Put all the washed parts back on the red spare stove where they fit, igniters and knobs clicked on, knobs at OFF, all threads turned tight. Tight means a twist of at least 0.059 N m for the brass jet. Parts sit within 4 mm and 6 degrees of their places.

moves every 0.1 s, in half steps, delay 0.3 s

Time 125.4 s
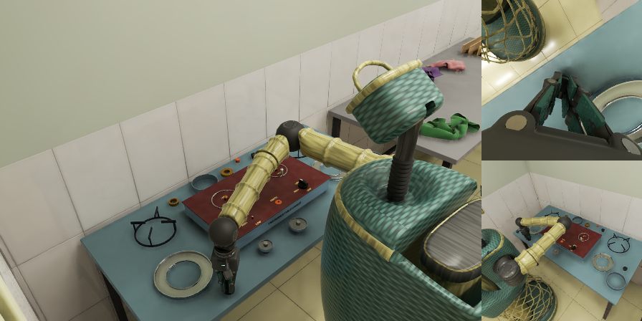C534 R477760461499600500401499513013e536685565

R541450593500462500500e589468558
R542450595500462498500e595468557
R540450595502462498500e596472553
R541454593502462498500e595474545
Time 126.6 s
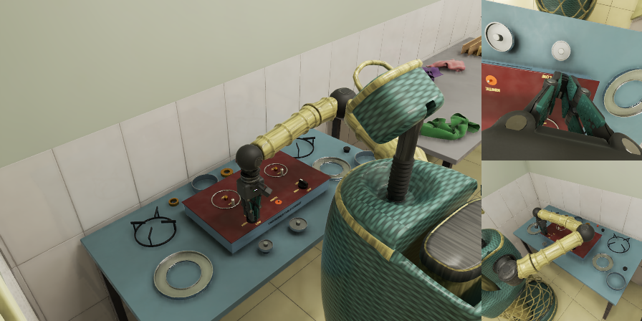C534 R498730515500600500419500442013e589668593

R500522500
R500512498
R500508500
R500510500
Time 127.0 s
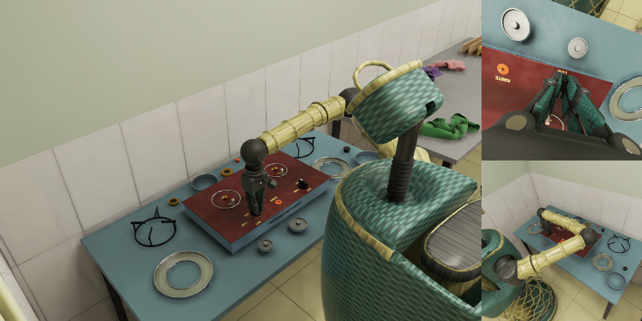C534 R501732522500600500425500434013e596670595

R500510500
R500508498
R500504498
hold
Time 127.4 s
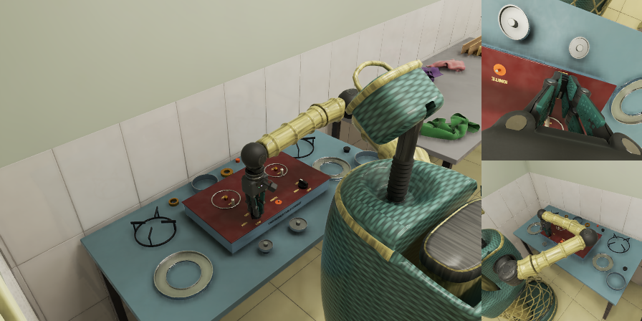C534 R501735522500600500425500434013e596671595

R500502500
hold
hold
hold
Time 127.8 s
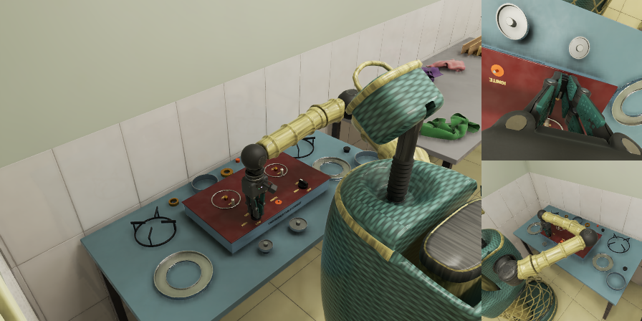C534 R501736522499600500425500434013e596671595

R495500507
R490502514
R486506518e496510499
R486506518
R490508514
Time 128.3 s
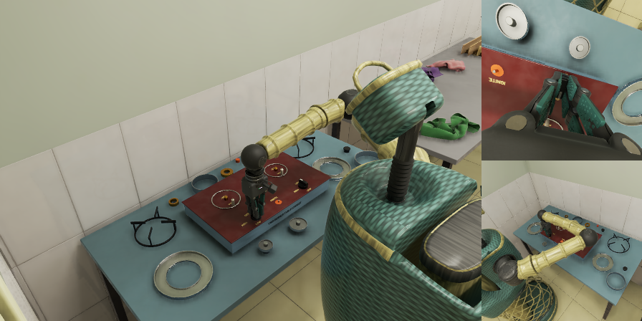C534 R501736522499600500425500434013e596671595

R493508507
R498510500
R500510500
R500512500
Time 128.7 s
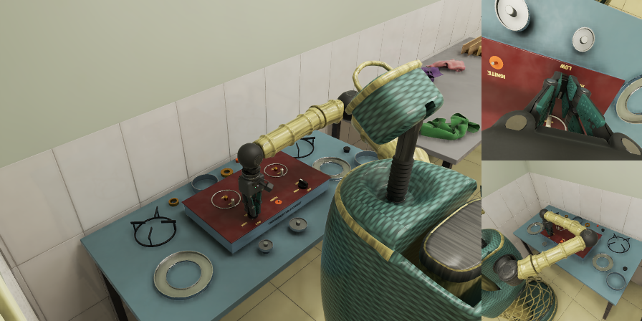C534 R498738526500600500425500434013e596672596

R500512500
R500512498
R500510498e496512499
R500506498
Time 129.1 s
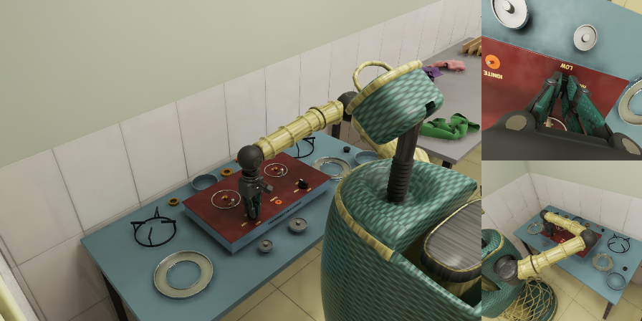C534 R497740526500600500425500434013e596673596

R500504500
hold
hold
R500508500
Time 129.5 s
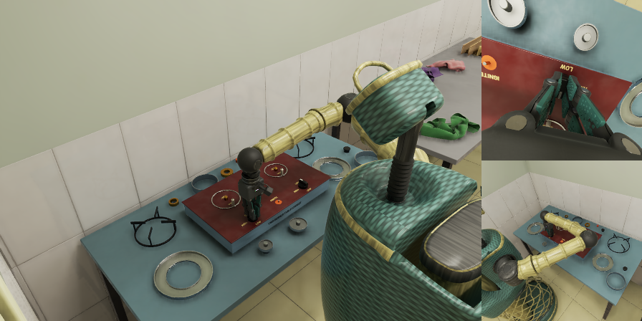C534 R497742526500600500425500434013e595675596

R500514500
R500518500
R500522500
R500528500
R500532500
hold
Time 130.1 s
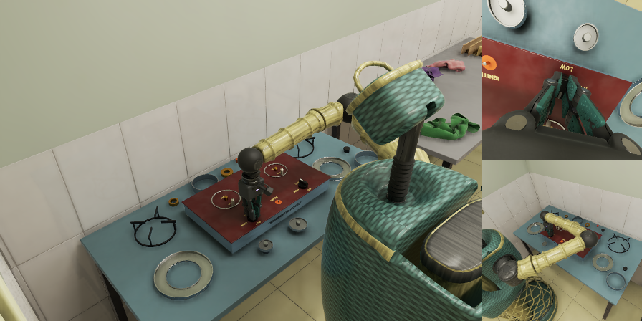C534 R497742526499600500425500434013e596675596

R500532500
hold
hold
R500520500
R500510500e496510499
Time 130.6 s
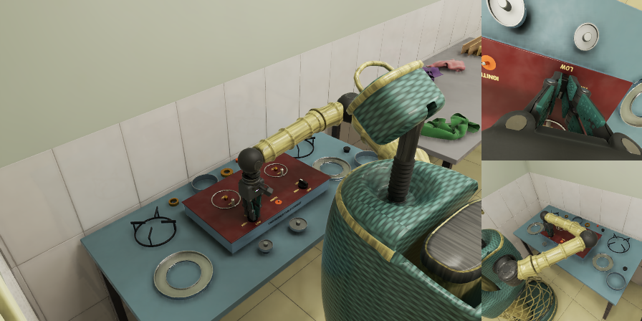C534 R497742526499600501425500434013e595675596

R500504500
R500498500
R500496500
hold
hold
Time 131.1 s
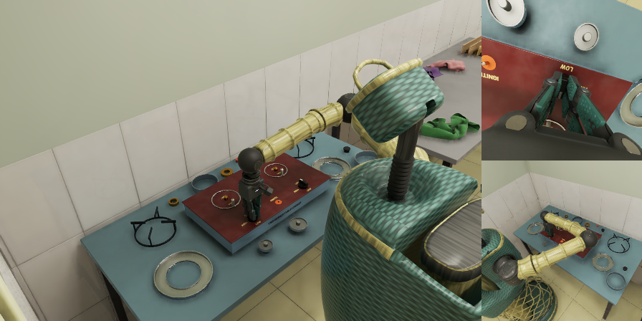C534 R497742526499600500425500434013e596675596

R500500500500500500500
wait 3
R500498500500500500510
R500496500500500498500
hold
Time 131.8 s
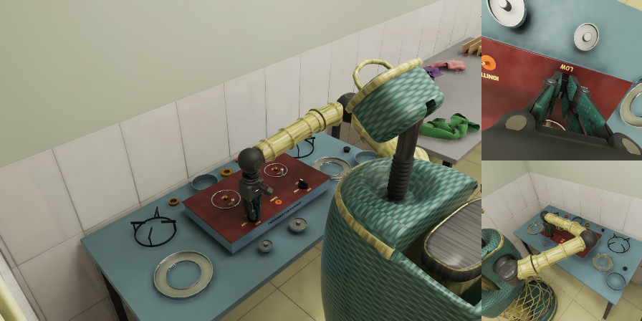C534 R497742526499600500425500434013e596675596

hold
hold
hold
R500492498
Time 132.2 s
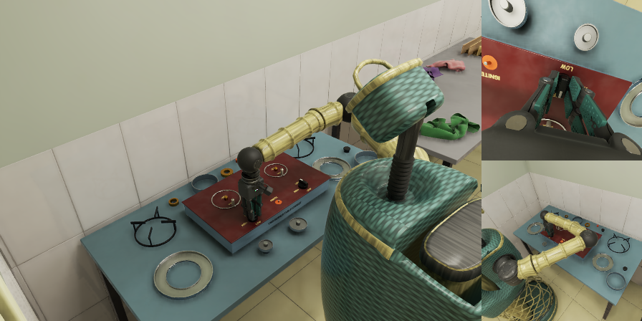C534 R497742526500600500425500434023e595674596

R500482500
R499464506500504500500e504484499
R498454516500508500500e510482501
R496458541500514500500e523480503
R493472568500524500513e531486504
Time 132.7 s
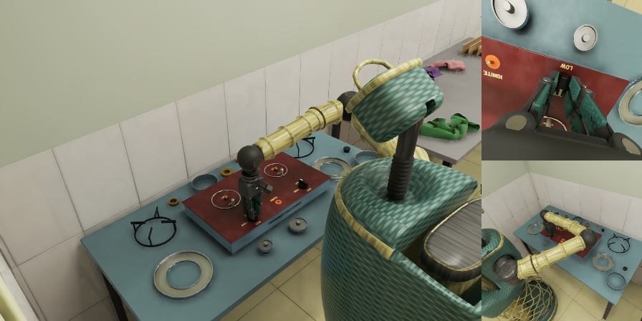C534 R498739526500600500425500434023e595673596

R490490590500534500500e539496507
R488506605500538502500e539508507
R487514613502540502500e535508505
R487516613502540502500e529508504
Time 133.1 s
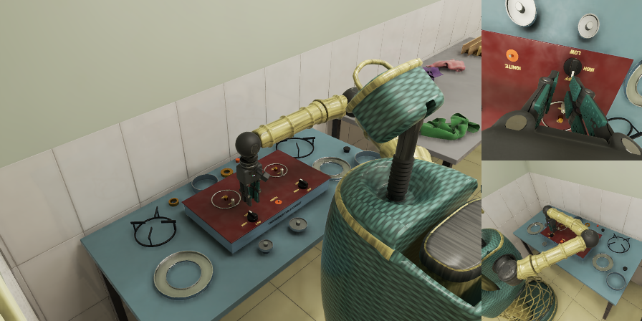C534 R496731537500600500416500446029e600669596

R487516613502542502500e527510504
R487514613503542504500e521512503
R487516613503542504500e514510502
R487516611502542502500e506510501
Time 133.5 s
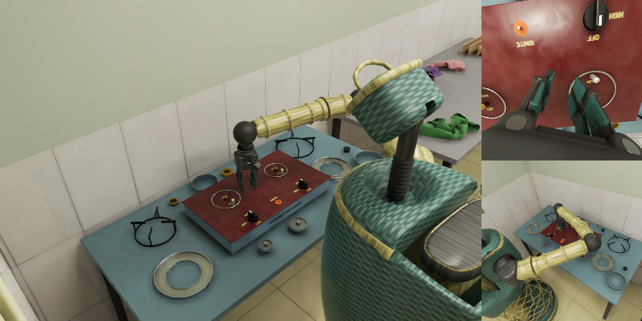C534 R493734561499600501404499473036e607671597

R487514611502540502500e500506500
R487514611503540504500e498508500
R488512615505542503500e496512501
R488514615505542503500e490510499
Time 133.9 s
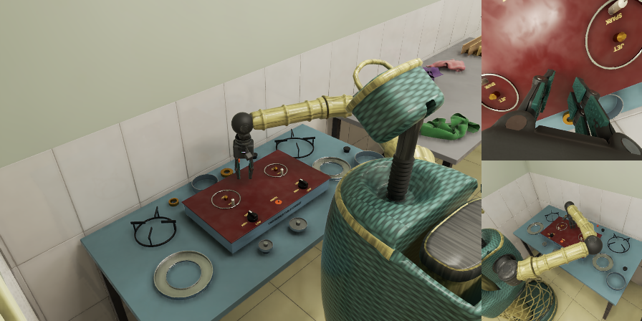C534 R490738585498600501400498504036e610673598

R487516611503540504500e482510499
R485516609503540504500e475512497
R485512611503542504500e469508496
R487516611503542504500e465510495
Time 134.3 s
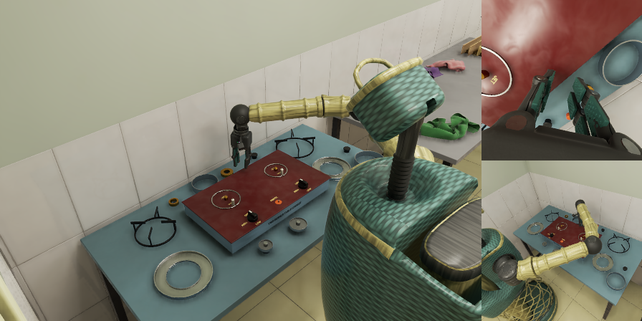C534 R487741610497600503406496534036e609675598

R487516607501540504500e457512494
R487520599500536502500e453520492
R488530576502528502500
R493544549502520502500
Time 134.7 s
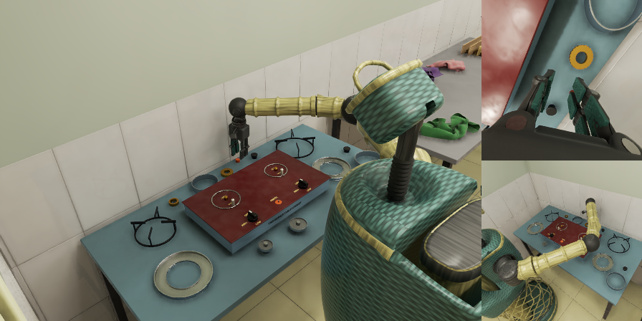C534 R483744634496600504421494561036e602678597

R495546525502510502500
R497542510
R496530501502500500500
R497518496
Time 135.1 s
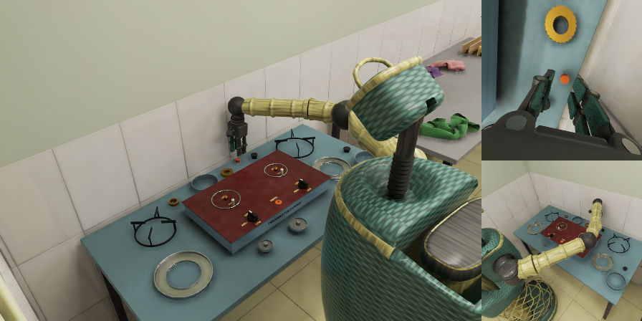C534 R482751649495600504434494575036e593682595

R497508496
R500506498
R500504500
hold
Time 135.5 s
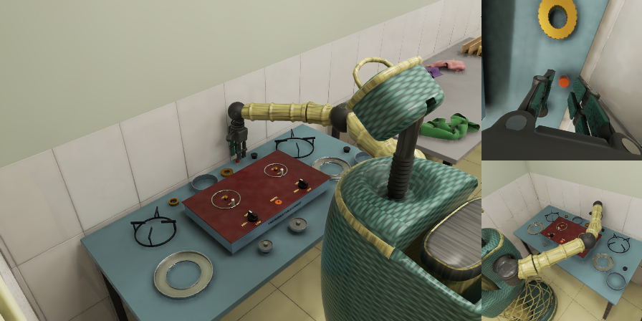C534 R481757649496600505434494575036e591685595

R500500498
Re502508502
hold
hold
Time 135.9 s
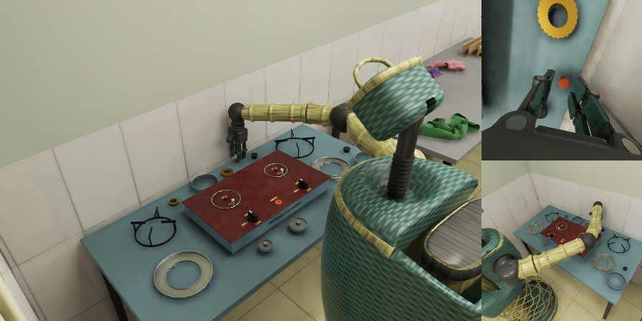C534 R481758650495600505434493575036e591685595

hold
hold
hold
hold
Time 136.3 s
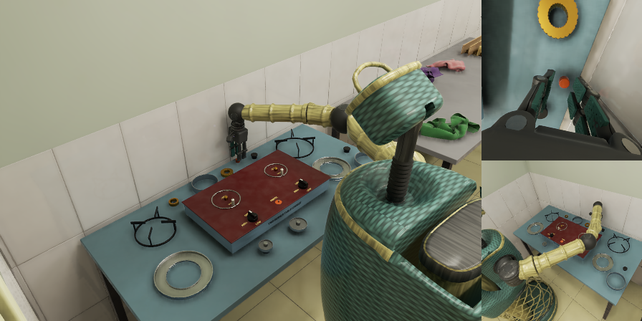C534 R481758650495600505434493575036e592686595

R498506502
R495512505
R495522505
R497526505
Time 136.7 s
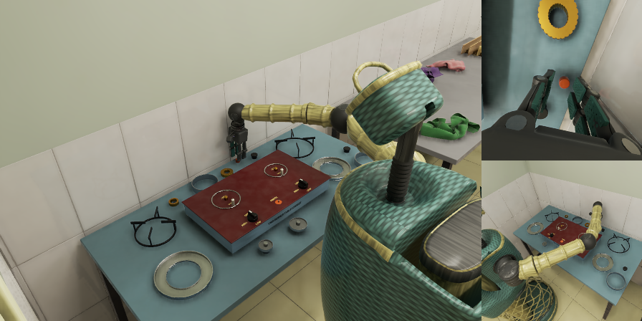C534 R481758650495600505434493575036e592686595

R498522502
R498514500
R500506498
hold
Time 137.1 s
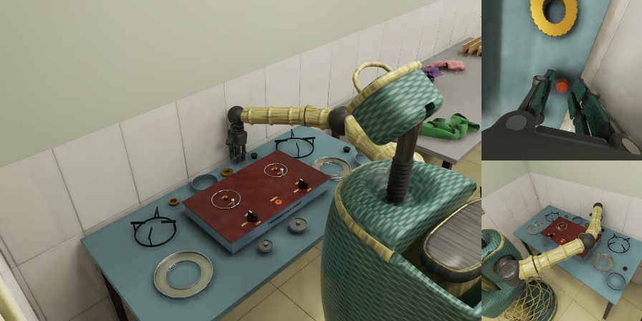C534 R480763651496600505434493575036e589688594

hold
R500498500500500500464
hold
hold
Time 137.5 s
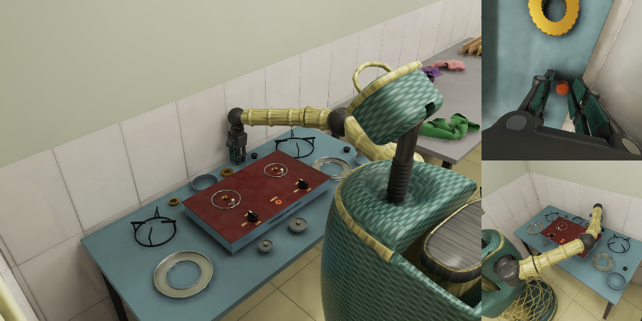C534 R480764651496600505434493575036e589689594

hold
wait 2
R498492498
R498480498
R500458498e508484501
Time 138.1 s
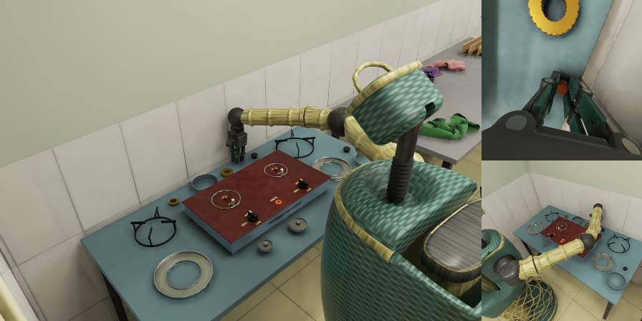C534 R480764651496600505434493575019e589689594

R501438496e510476503
R506428483e523466505
R511430466e535464507
R520446441e554468509
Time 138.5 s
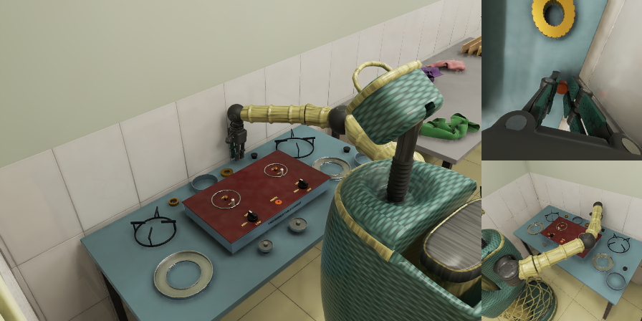C534 R480758650495600505434493575019e590687594

R527464418e564476511
R533478401e566486511
R534480394e564480507
R535490390496500499500e557490506
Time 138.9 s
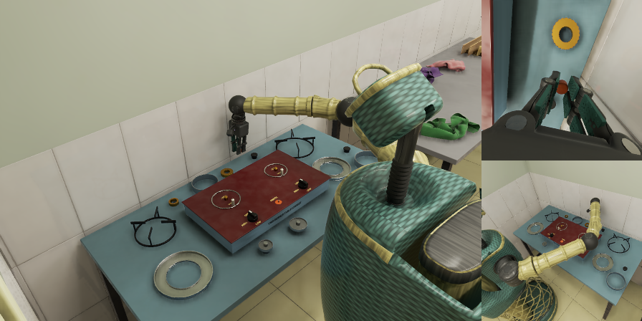C534 R484745641495600506434492575019e597679596

R535488392495500497500e549490503
R535486392495500497500e545488502
R535492388495500497500e538494501
R535484390e532486500
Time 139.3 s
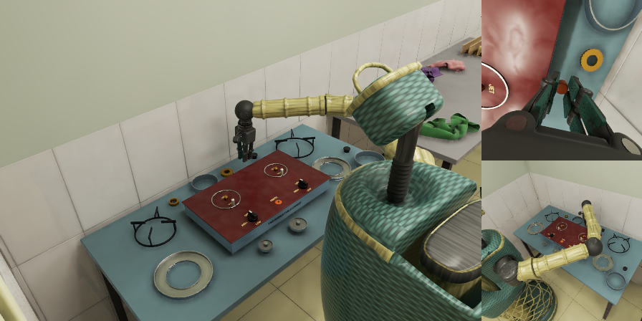C534 R492741619496600505434493575019e612676598

R535486390495500497500e532488500
R535488388e522490499
R535488388495500497500e520492499
R535488390e518496500
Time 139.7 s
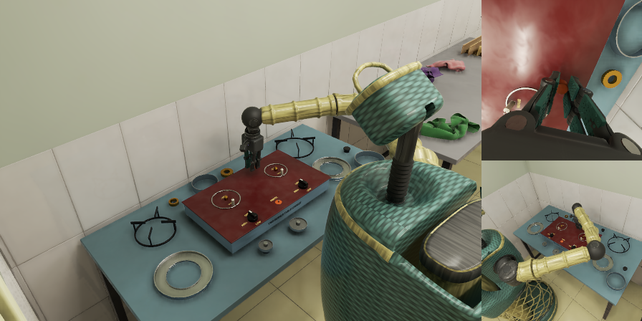C534 R500738596497600504434495575019e621673599

R535486390495500497500e510490499
R535486390495500497500e506490499
R533488392e502494500
R531494401496500499500e496492499
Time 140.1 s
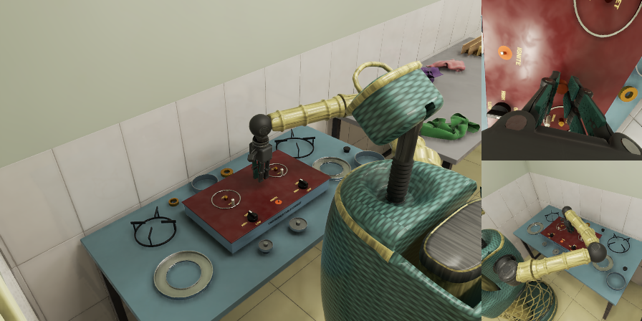C534 R508735572498600502434497575019e626671599

R527502416e492498499
R518510441
R509518466
R504518483
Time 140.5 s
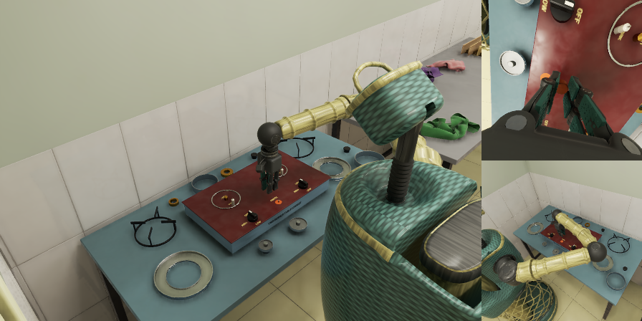C534 R516733551499600501434499575019e626669598

R501512494
R500508498
R500510500
R498510500
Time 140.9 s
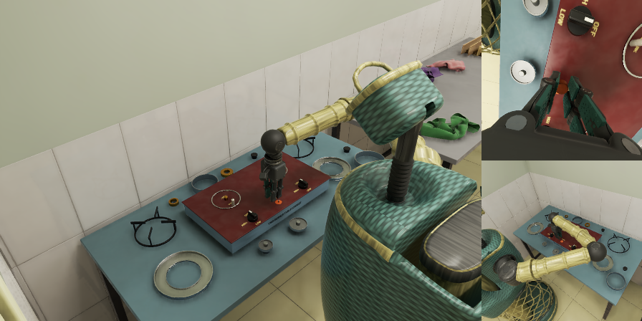C534 R518736544500600500434500575019e625670598

R498508500
hold
R500502498
hold
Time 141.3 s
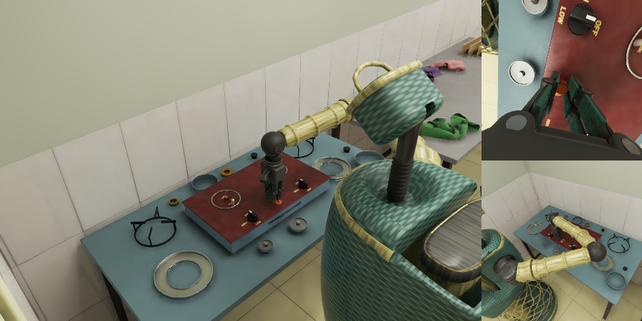C534 R518738544500600500434500575019e625671598

hold
R500500500
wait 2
R507502507
R516504514e522508499
R523506519e532514500
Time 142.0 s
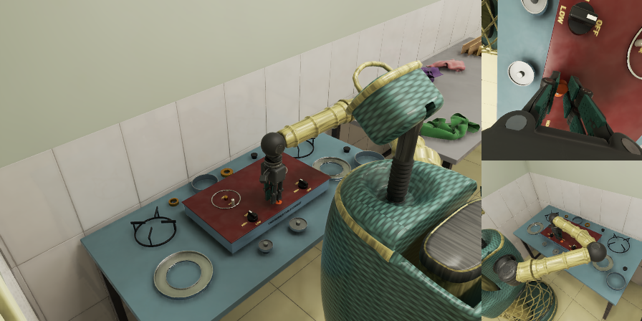C534 R518739544500600500434500575019e625671599

R525508519
R516508512
R509510505
R502510502
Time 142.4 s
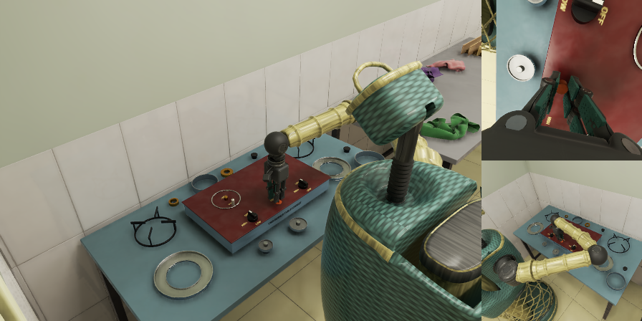C534 R522740548500600500434500575019e629673599

R500512500
R500512498
R500510498
R500510500
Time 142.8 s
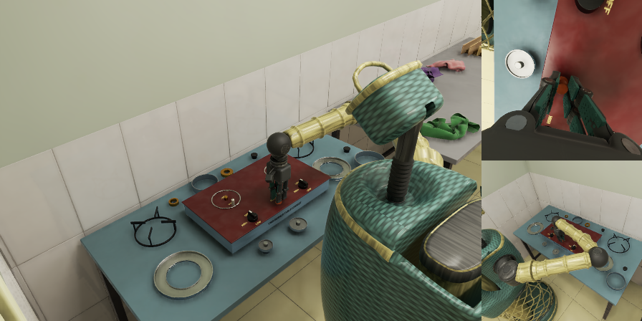C534 R523742549500600500434500575019e633673598

R500510500
hold
hold
hold
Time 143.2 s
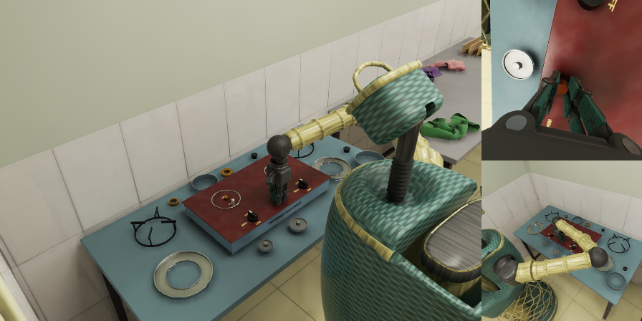C534 R523745549500600500434500575019e632674599

R500502500
R500500500
hold
R500498500
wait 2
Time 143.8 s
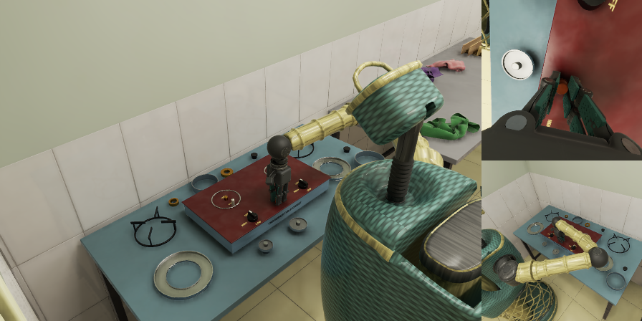C534 R523745549499600500434500575019e632674599

R500498500500500498511
hold
hold
hold
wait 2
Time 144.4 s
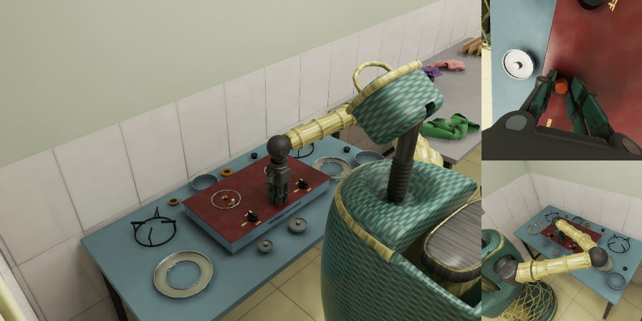C534 R523745549500600500434500575030e632674599

R500492498
R500484498500502500500e502498500
R503474494500510500500e504496499
R511468488500520500500
R519474477500538500500
R528486466500554500540e516488498
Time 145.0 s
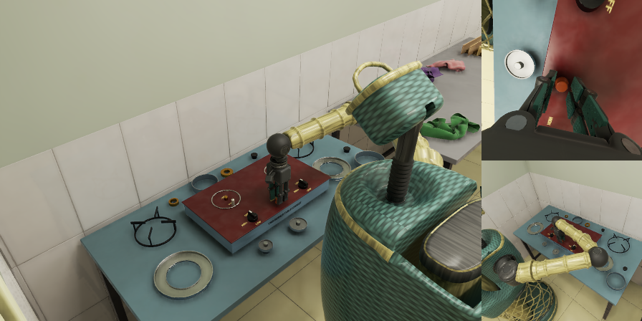C534 R523742549500600500435500576030e632673598

R537502459500570500540e518500498
R540516454500580500540e518506500
R542520452500582500537e516508500
R540522452500578500500e510510499
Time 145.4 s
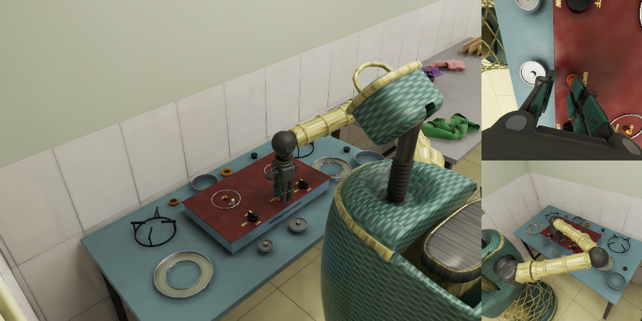C534 R528738543500600500463500593038e635671598

R535528459498568498500e510516501
R526534470498554498500e506518501
R516538482500534500500e502520502
R509536491500518500500e502520502
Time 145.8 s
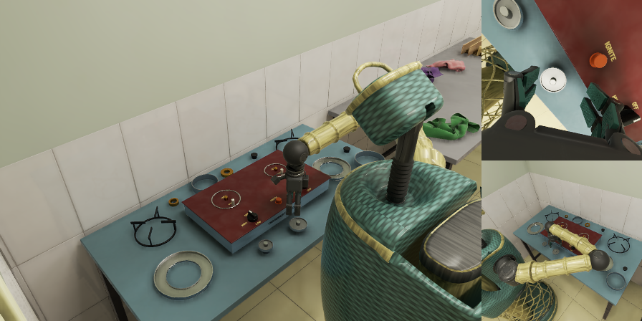C534 R538743533500600501521499598085e638672598

R503524495e502514502
R500516498
R500510500
R500506500
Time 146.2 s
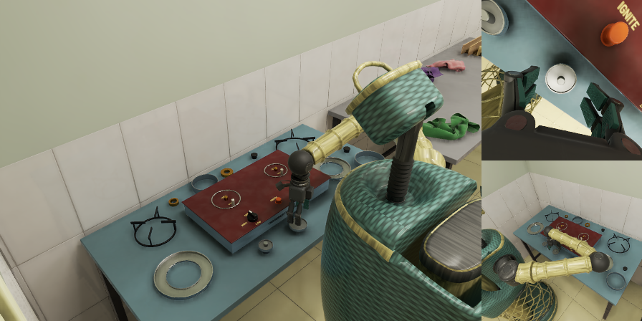C534 R541750530500600500542500591085e639676598

R500504500
hold
hold
R500500498
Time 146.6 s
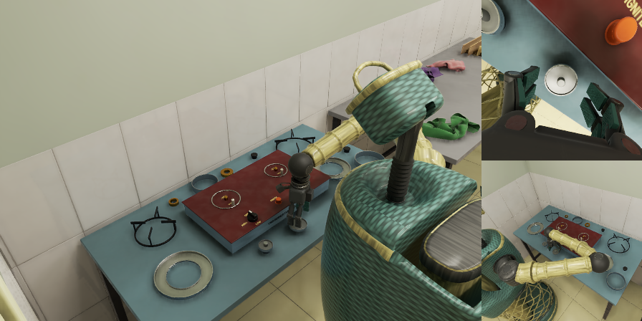C534 R541752530500600500542500591085e639678598

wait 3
R500506500
R500512498
R498522498
R498528498
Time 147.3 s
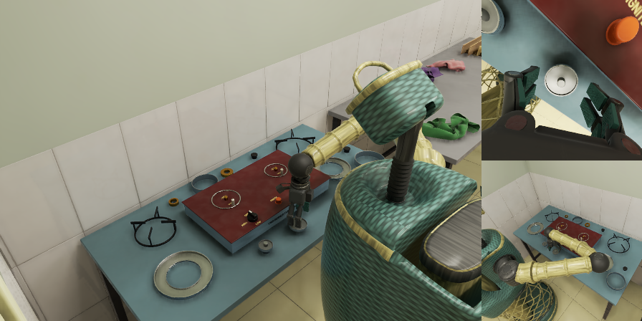C534 R541752530500600500542500591085e638678598

R500530498e496524503
R500528498
R500520498
R500512498
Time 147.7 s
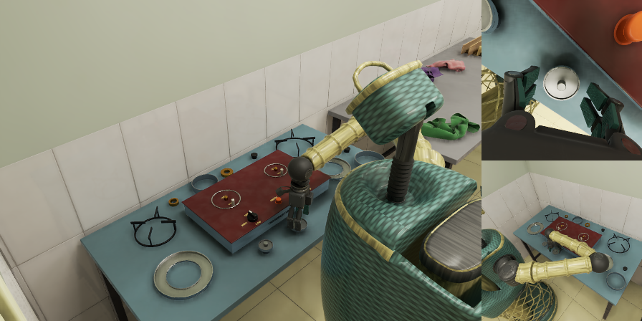C534 R541757530500600500542500591085e638680598

hold
hold
R498500500500500500479
hold
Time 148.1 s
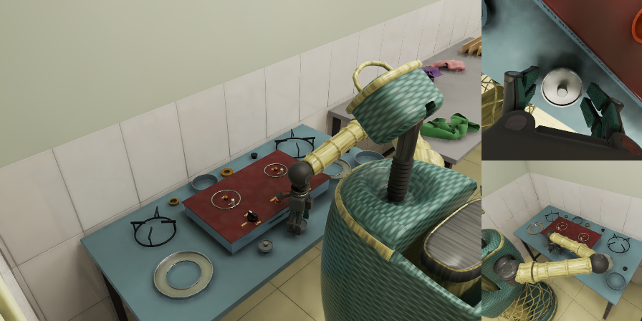C534 R541761529500600500542500591085e637683598

hold
hold
R500500500500500500493
hold
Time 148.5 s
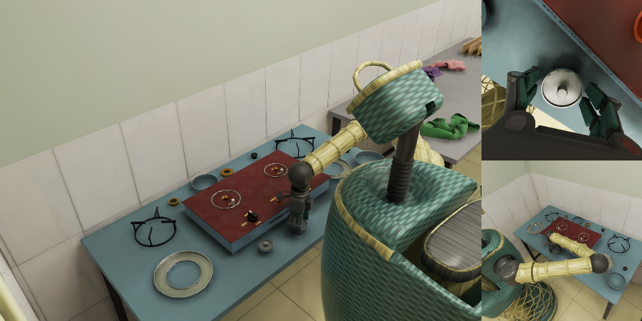C534 R541762530500600500542500591072e637683598

hold
R500492498500500500504
R500482498
R500464500
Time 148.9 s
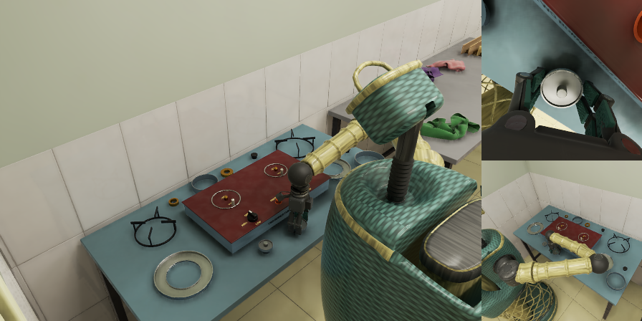C534 R541762530500600500542500591068e637683598

R498444500e506472499
R496424501e504462497
R490414503e500452498
R471420510e482452499
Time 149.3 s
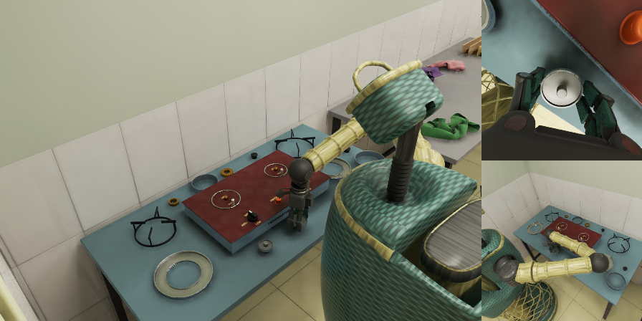C534 R541756530500600500542500591068e638681598

R450438517e464464501
R427460528e446482503
R408474537e432484503
R399482540e424492503
